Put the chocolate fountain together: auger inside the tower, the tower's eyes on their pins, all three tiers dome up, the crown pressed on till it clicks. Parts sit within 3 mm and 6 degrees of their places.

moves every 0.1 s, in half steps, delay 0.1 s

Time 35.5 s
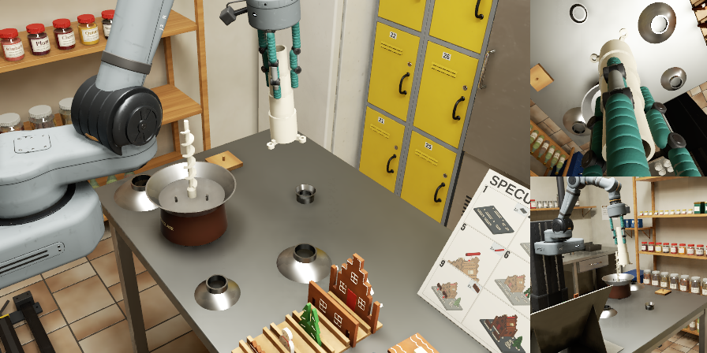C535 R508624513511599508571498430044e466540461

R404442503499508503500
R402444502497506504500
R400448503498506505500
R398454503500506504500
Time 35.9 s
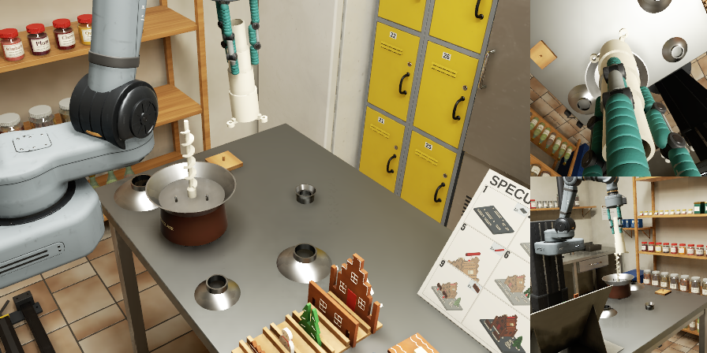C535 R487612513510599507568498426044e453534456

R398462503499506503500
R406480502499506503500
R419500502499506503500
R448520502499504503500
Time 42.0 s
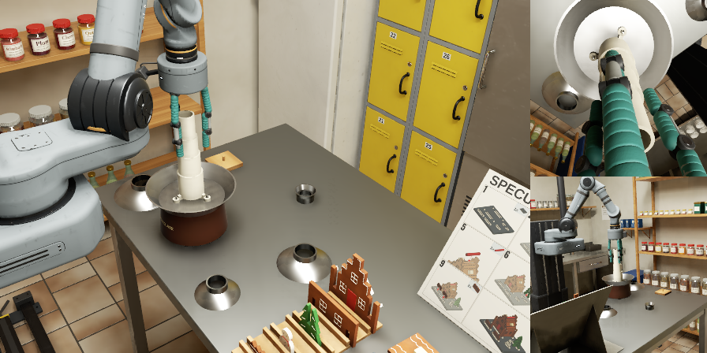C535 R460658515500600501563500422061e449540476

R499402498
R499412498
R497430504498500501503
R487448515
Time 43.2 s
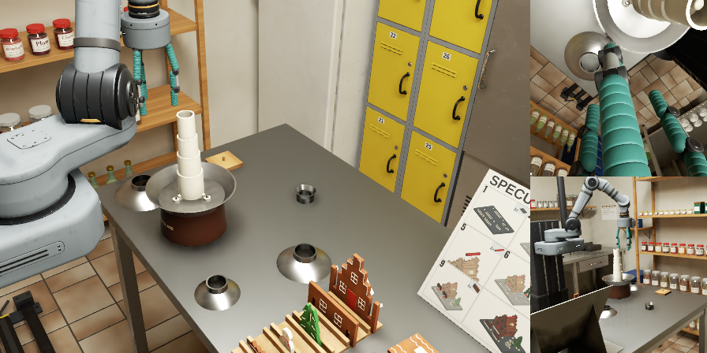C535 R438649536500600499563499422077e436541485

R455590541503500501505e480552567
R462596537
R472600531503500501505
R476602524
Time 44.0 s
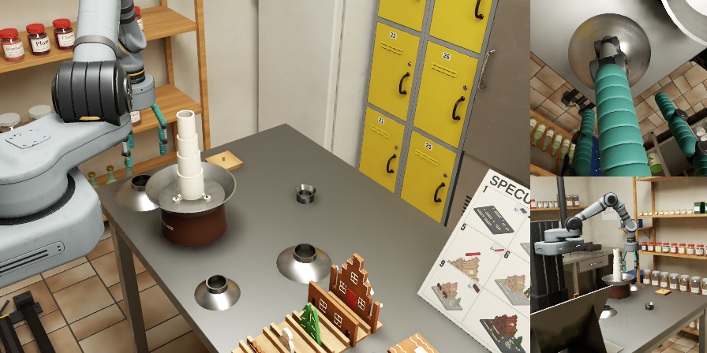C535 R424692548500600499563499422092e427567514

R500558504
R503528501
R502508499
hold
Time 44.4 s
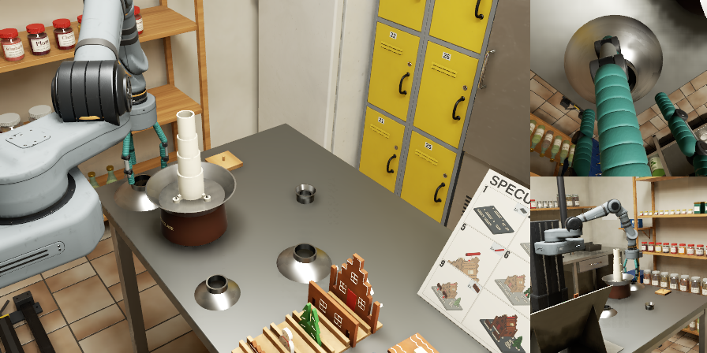C535 R424703549500600500563500422092e426578519

hold
R495514503
R489526505500500500493
R491524504
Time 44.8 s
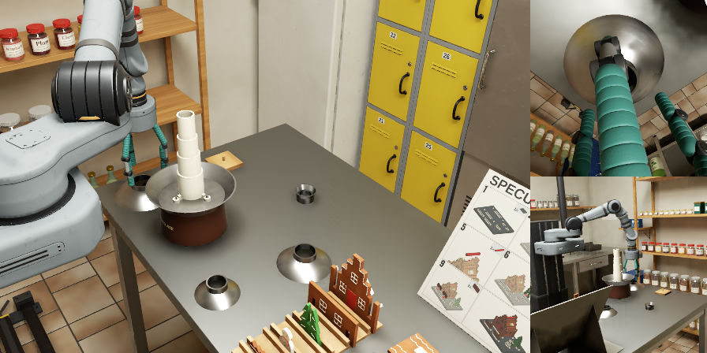C535 R423705549500600500563500422092e426579520

R497516504500500500487
R500512500
R502512499500500500494
R500512500
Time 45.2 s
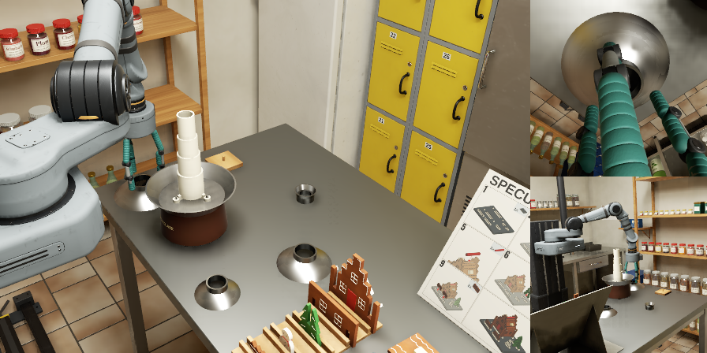C535 R422709550500600500563500422078e425583521

R498510501502500499460
R498508501502500499460
R500506500500500500460
R500502500500500500460
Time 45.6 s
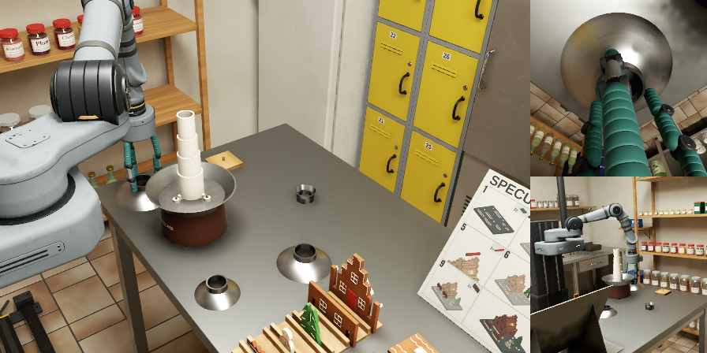C535 R422711550500600500563500422059e424584522

R500502500500500500490
R500502500500500500490
R500502500500500500490
hold
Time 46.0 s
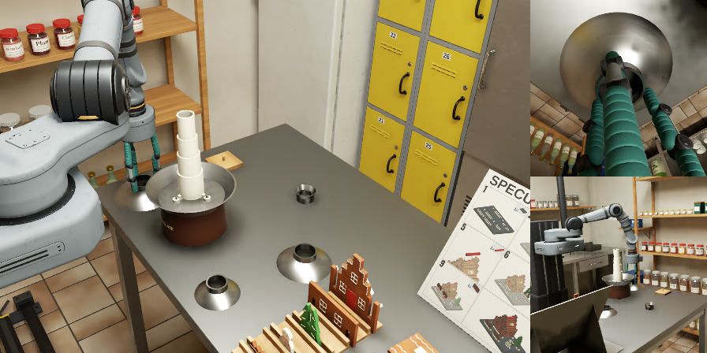C535 R422711550500600500563500422058e424585522

hold
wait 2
R500474500
R500444500
R502416499
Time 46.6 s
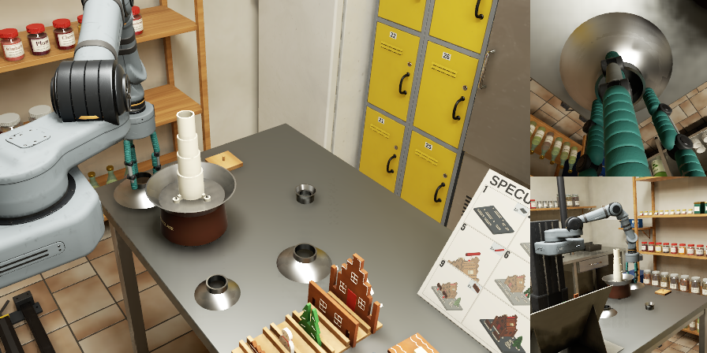C535 R422707550500600501563500422057e424583521

R503402496
R503394496
R505392496
R507394492
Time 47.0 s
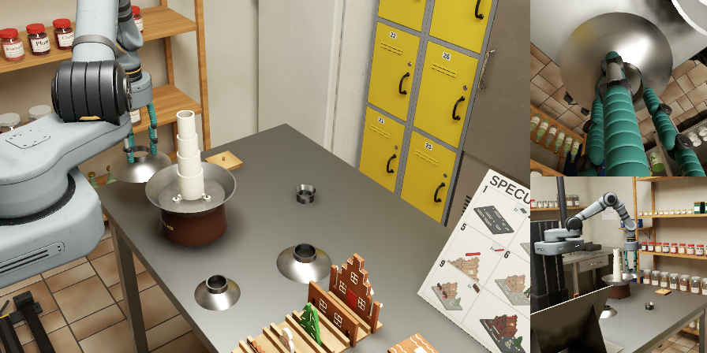C535 R423685549500600501563501422057e425567514

R510396489
R515396484498500501500
R520396482
R527398477
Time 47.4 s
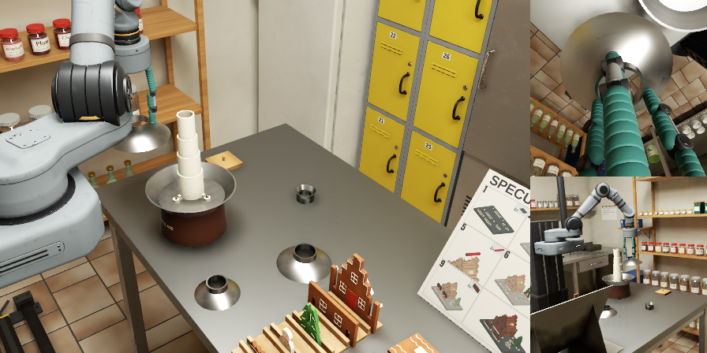C535 R425662547500600501563501422057e428552502

R529402473
R535406466
R541410461
R550418455
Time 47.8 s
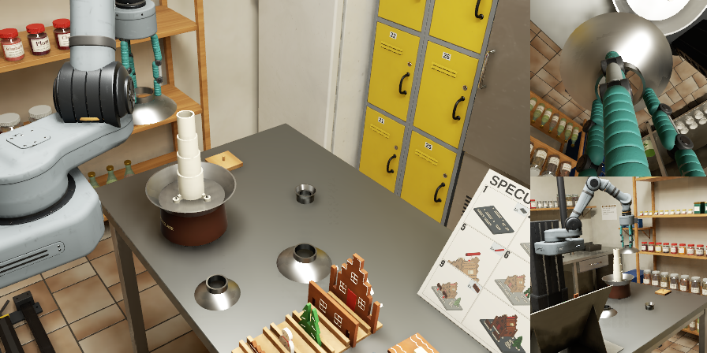C535 R432641540500600501563501422057e432541488

R558426449
R565438441
R569452435
R572476431
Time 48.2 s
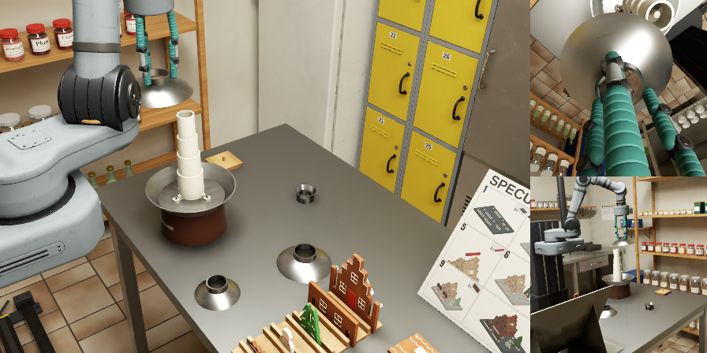C535 R445626529500600501563501422057e437535473

R571498434
R554526451
R537546470
R516550486
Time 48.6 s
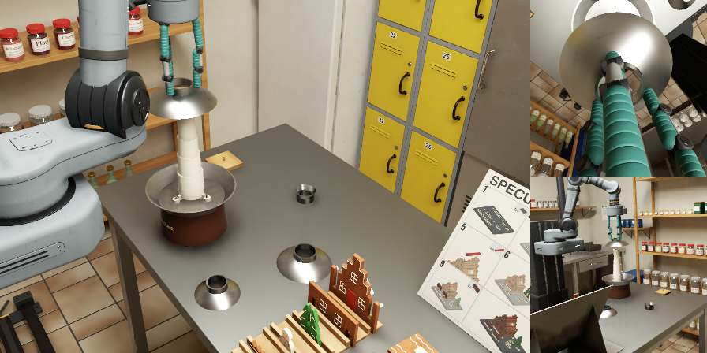C535 R458628516500600500563500422057e443533462

R505546496
R500526500
R500510500
hold
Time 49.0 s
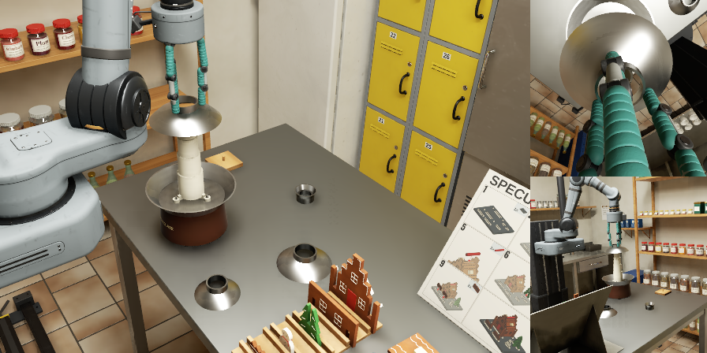C535 R459636515500600500563500422057e445534464

hold
hold
R500502500
R502508499499500498500
R502524499
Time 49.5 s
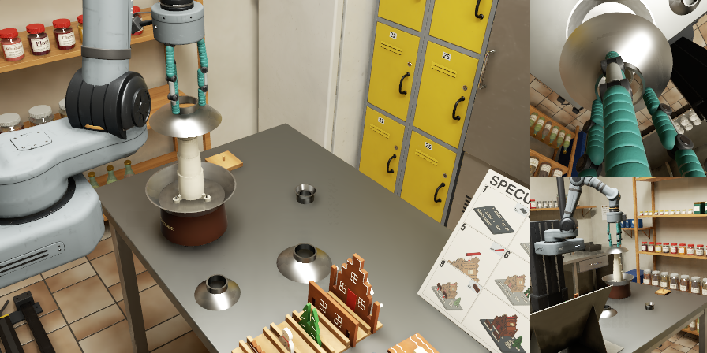C535 R459637515500600500563500422057e445534465

R500542500
R500558500
R502566499
R502568499
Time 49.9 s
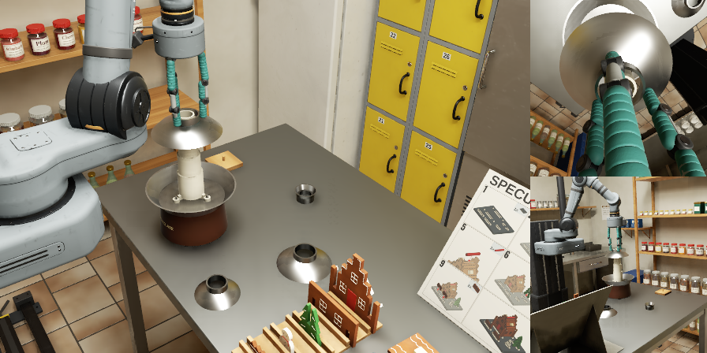C535 R460645515501600499563499422057e446536469

R500564500
R499552498
R499538498
R500518500
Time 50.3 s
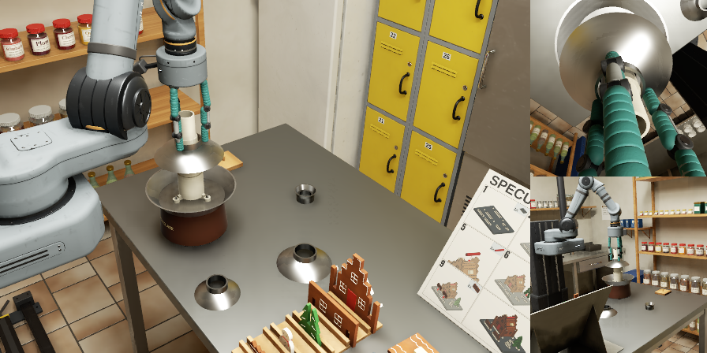C535 R460661515501600499563499422057e449541479

R500504500
hold
hold
R499500498
R497502499
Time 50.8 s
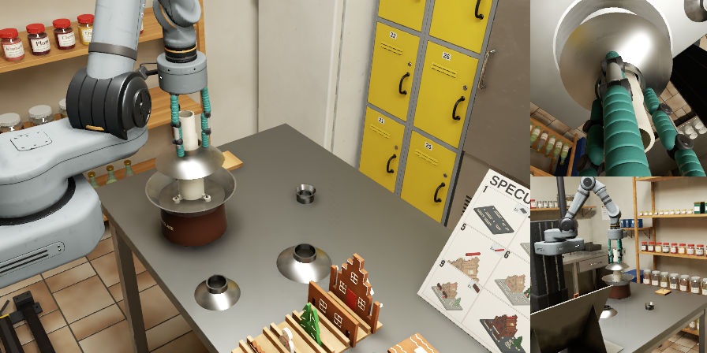C535 R460662515501600500563499422057e449541480

R497506499
R499510498
R500512500
R500512500
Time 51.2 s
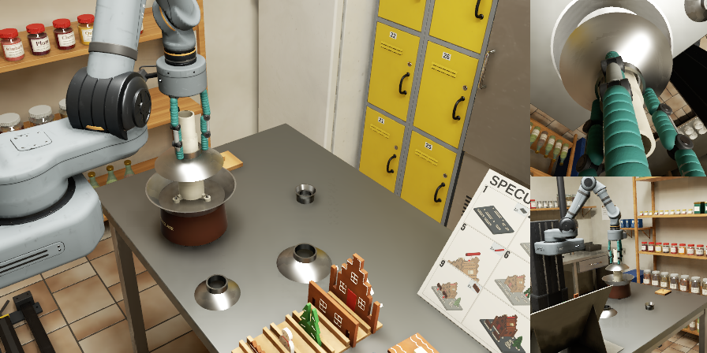C535 R459664515501600500563499422057e450542481

hold
hold
hold
R500520500
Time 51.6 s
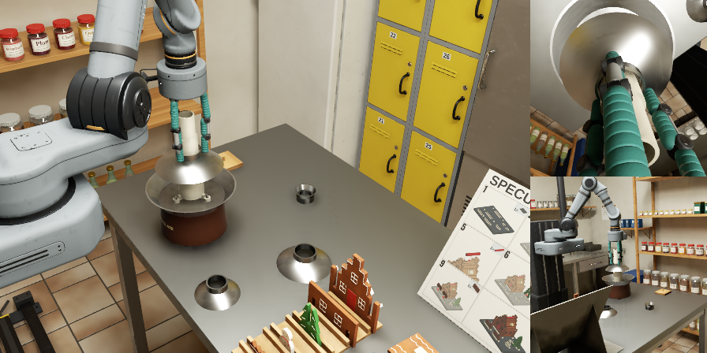C535 R459665515501600500563499422057e450543482

R500542500
R502546499
R502538499
R500524500
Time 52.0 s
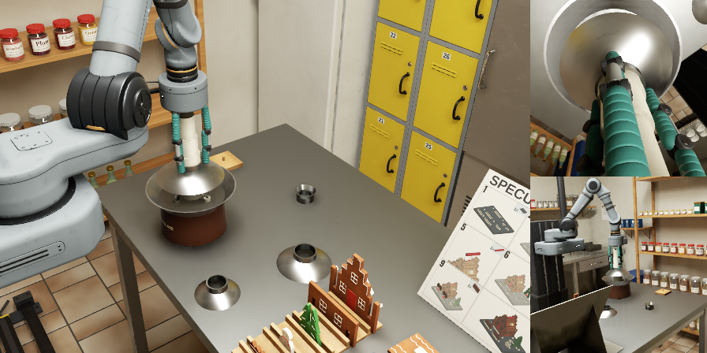C535 R459674515500600499563499422057e451547487

R500510500500500500517
R500502500
hold
hold
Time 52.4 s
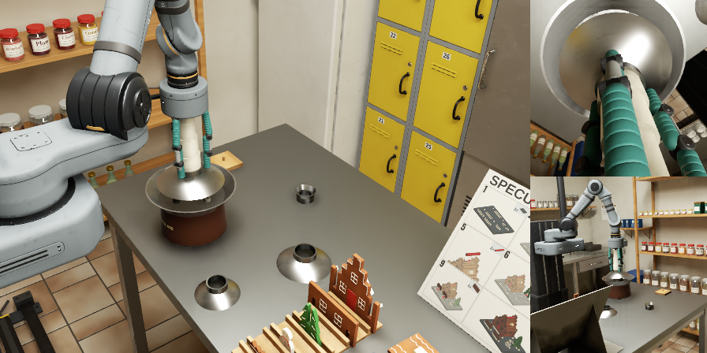C535 R459676515500600499563499422065e452549490

hold
hold
R500496500
R500474500
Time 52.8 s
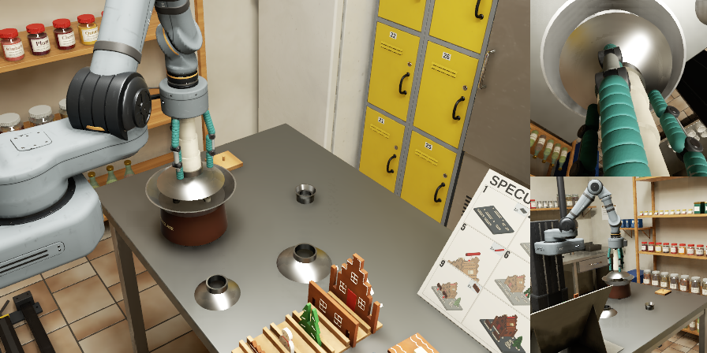C535 R459676515500600499563499422075e452549490

R500446500
R499420498
R497402499
R498396501
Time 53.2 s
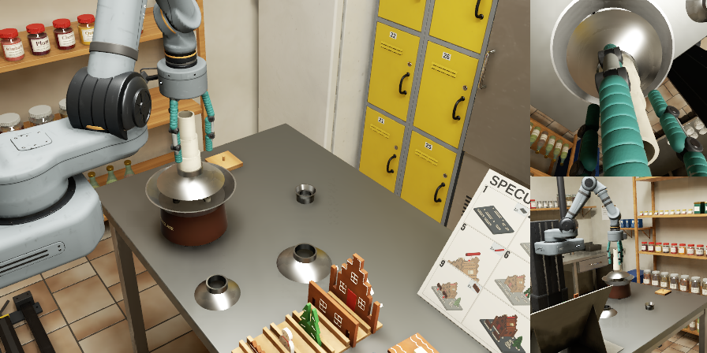C535 R459662514501600500563499422075e450543482

R499398503
R500412500
R502428499
R509438496
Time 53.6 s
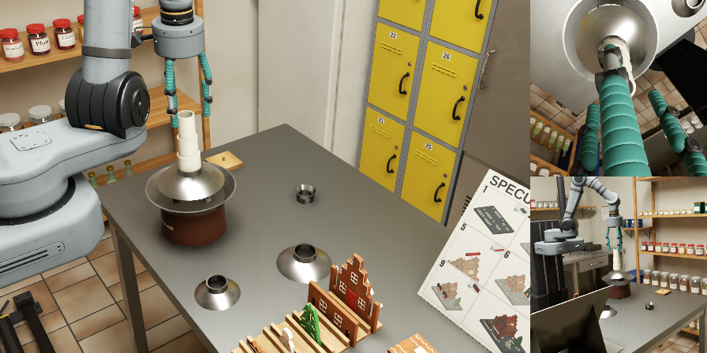C535 R459641514501600500563500422075e446535468

R520446491498500501503
R542468481
R562494471
R575522463
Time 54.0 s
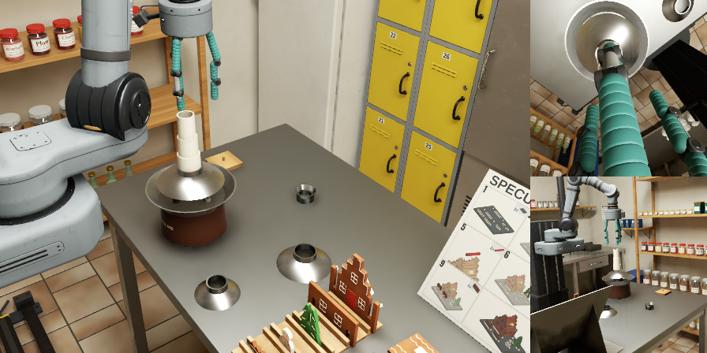C535 R468632510500600499563499422078e448534460

R582542462500500500500
R579556461
R577562462502500499503
R573566464
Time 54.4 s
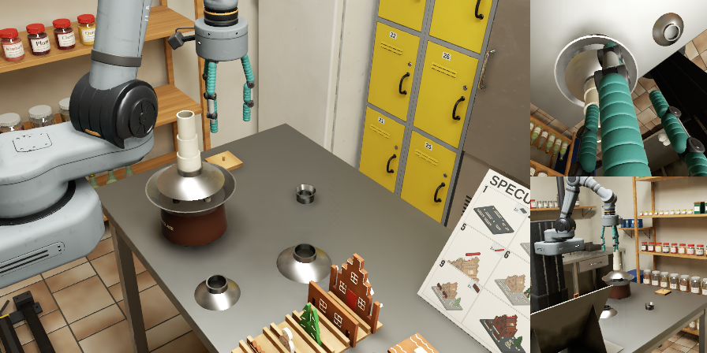C535 R485644502500600499563500422078e458536461

R572570464501500497504
R570572465
R567574469
R565576470502500499500
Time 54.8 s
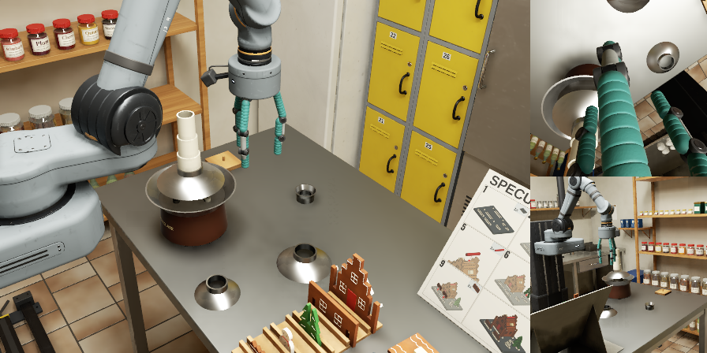C535 R500660494500600499563499423082e472543464

R565578470
R562578471501500497503
R560582472
R556584474
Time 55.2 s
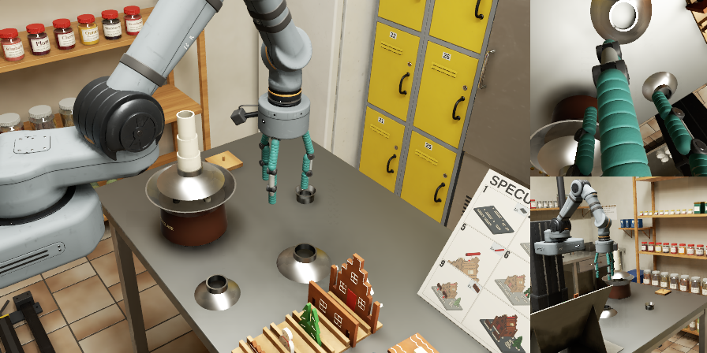C535 R514678487500600499563500423085e488555466

R554586475
R548588480502500499500
R543588482
R528572489501500497503
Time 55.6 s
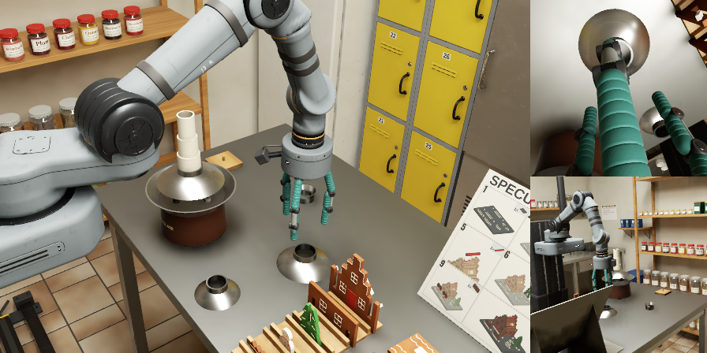C535 R523695482499600500563500422085e498567466

R514552496501500497503
R504526500
hold
hold
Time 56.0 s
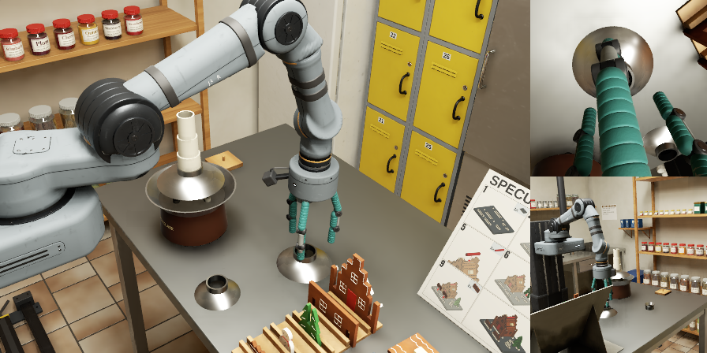C535 R526704481499600500563500423088e503577466

hold
hold
R496514506500500500497
R493524508500500500491
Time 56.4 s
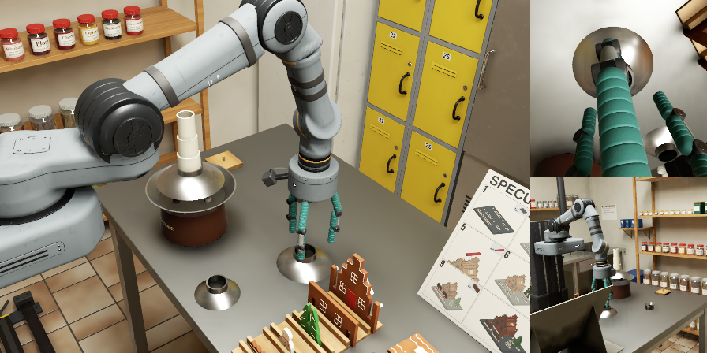C535 R526704481500600500563500423088e503577466

R494524507
R497516504500500500490
R498512501
R500512500502500499492
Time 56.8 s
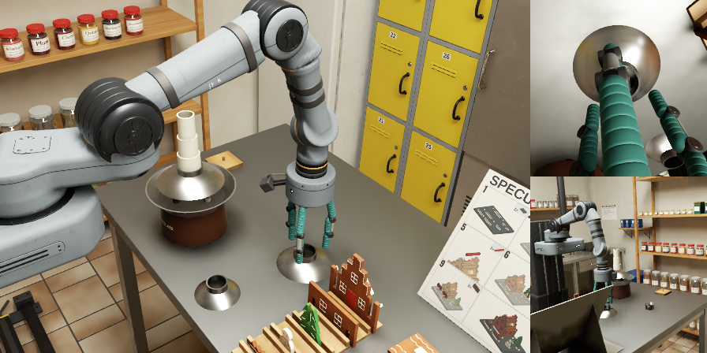C535 R525709482500600500563500422072e504581468

R500512500
R500510500500500500460
R501508502500500500460
R500506500500500500460
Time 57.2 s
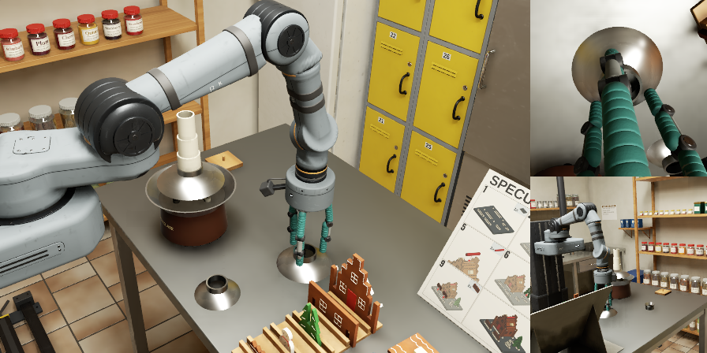C535 R525712482500600500563500422057e504584469

R500502500500500500460
R500502500500500500490
R500502500500500500490
R500502500500500500490
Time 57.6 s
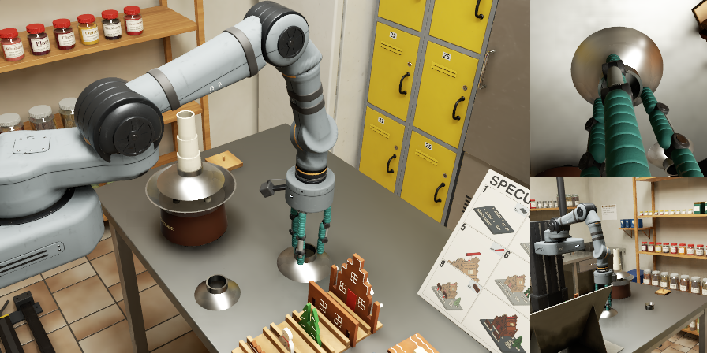C535 R525712482500600500563500422051e505584469

hold
hold
R500476500
R497446499
R492420502
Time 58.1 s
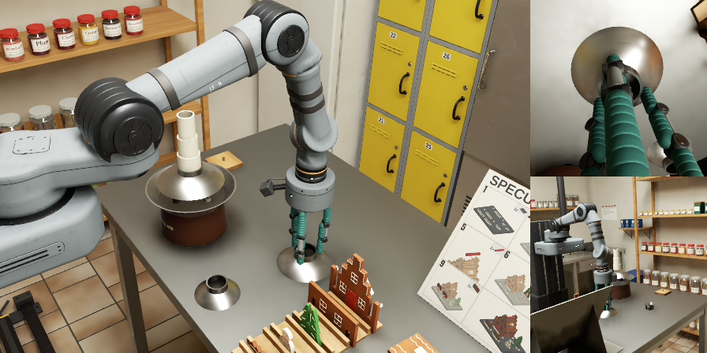C535 R525708482500600501563500422050e503579468

R486404504
R480400509
R475402514e452428483
R468402517
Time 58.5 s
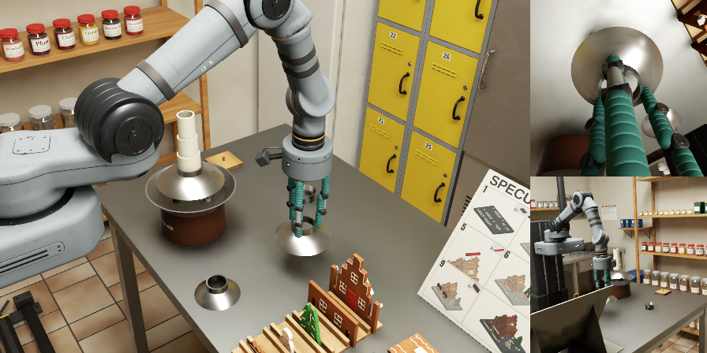C535 R522690483501600501563500422050e497565465

R461404516
R456408520
R451410523
R446414525
